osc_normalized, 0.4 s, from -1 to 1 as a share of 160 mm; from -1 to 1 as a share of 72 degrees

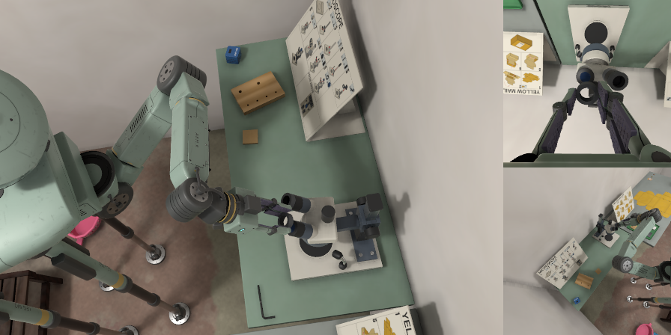R 580 -325 325, 64 -28 -72, 35 93 -5, 36. Base. Camera 460 -617 1295, 11 41 -90, 88 -46 -10

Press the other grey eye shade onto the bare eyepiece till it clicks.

[0.008, -0.028, -0.144, -0.006, -0.020, -0.021, 0.56, 0.000, 0.000, 0.000]
